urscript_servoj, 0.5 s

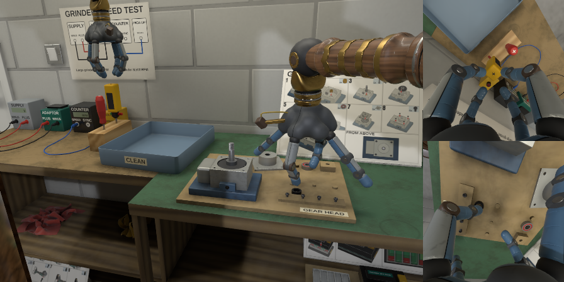R joints 63 47 -104 101 40 -84 63, 609 -246 916, 10 -3 -99, 94 -32 10, 67, tips 0 -47 178, 146 0 158, 0 40 172, -145 0 159. L joints 55 76 -88 70 76 -86 24, 776 513 1131, 0 0 -100, -99 -16 0, 52, tips 0 36 179, 36 0 179, 0 -35 178, -35 0 179. Torso joints 582. Base. Camera -123 -333 1251, 85 41 -33, 42 -91 -4
servoj([1.0960, 0.8163, -1.8111, 1.7593, 0.6965, -1.4733, 1.1059]) # right
rq_move(167) # right
set_thumb([0.000, -0.047, 0.178]) # right
set_index([0.146, 0.000, 0.158]) # right
set_middle([0.000, 0.040, 0.172]) # right
set_ring([-0.145, 0.000, 0.159]) # right
servoj([0.9673, 1.3244, -1.5411, 1.2154, 1.3260, -1.5084, 0.4146]) # left
rq_move(187) # left
set_thumb([0.000, 0.036, 0.179]) # left
set_index([0.036, 0.000, 0.179]) # left
set_middle([0.000, -0.035, 0.178]) # left
set_ring([-0.035, 0.000, 0.179]) # left
set_torso([0.582])
set_base([0.000, 0.000, 0.0000])

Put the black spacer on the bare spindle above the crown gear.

servoj([1.1271, 0.7300, -1.7650, 1.7764, 0.6462, -1.5644, 1.3968]) # right
rq_move(189) # right
set_thumb([0.000, -0.043, 0.175]) # right
set_index([0.146, 0.000, 0.157]) # right
set_middle([0.000, 0.028, 0.163]) # right
set_ring([-0.146, 0.000, 0.158]) # right
set_index([0.036, 0.000, 0.178]) # left
set_middle([0.000, -0.036, 0.178]) # left
set_ring([-0.036, 0.000, 0.179]) # left
set_base([0.000, 0.000, -0.0001])
